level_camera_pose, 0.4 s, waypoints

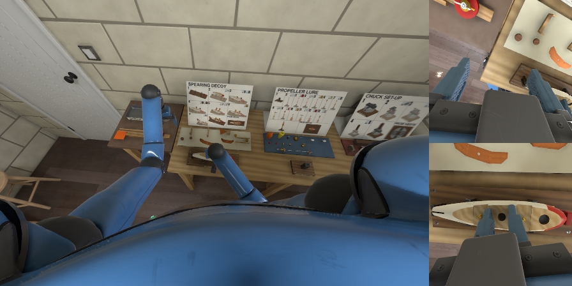R -5 772 355, -5 93 37, 99 1 13, 25. L -270 653 480, 0 100 0, 99 0 15, 94. Camera 863, 0 87 49, 100 0 0
R499693339495593537599501513025 L432663370500600500599500515094

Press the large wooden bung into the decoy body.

R500687339495593537599500512025 L436670372500600508599499511054
